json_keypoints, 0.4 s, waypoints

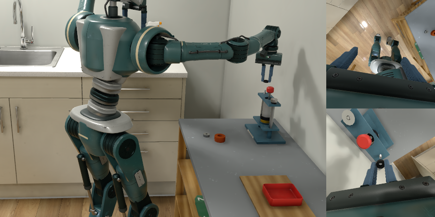R 598 -387 1069, -1 -1 -100, -44 90 -1, 19. L 259 126 1270, 0 0 -100, 0 -100 0, 110. Base. Camera -1093 -1340 1626, 68 64 -36, 69 -72 4
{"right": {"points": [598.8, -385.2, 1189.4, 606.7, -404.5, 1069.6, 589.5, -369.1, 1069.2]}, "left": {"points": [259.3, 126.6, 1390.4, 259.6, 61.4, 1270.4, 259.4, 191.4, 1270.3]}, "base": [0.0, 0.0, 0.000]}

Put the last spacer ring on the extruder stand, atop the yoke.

{"right": {"points": [598.8, -384.7, 1163.6, 602.6, -395.5, 1043.7, 593.8, -377.2, 1043.5]}}
